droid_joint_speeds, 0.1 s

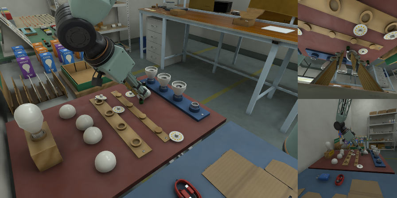R joints 40 49 93 -30 66 -31, 481 -578 64, -58 -11 -81, 17 -98 0, 32. Torso joints 115. Base. Camera 813 -87 436, -51 -65 -57, -79 61 0

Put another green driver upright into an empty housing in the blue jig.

[0.04, 0.04, 0.06, -0.04, -0.09, 0.03, 0.82, 0.000, 0.000, 0.000, 0.00]
